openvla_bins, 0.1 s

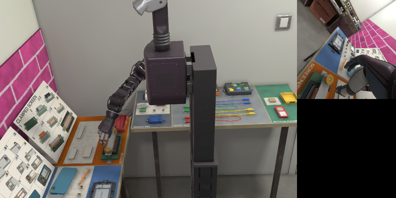R -206 199 1566, -20 82 54, -34 46 -82, 50, tips 13 8 105, 20 70 105, 5 70 105, -8 34 55, -18 33 50. Base. Camera 1072, -8 -86 -51

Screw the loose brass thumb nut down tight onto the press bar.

128 125 126 130 117 129 158 128 128 128 128 128 128 128 128 128 128 128 128 128 128 128 128 128 128
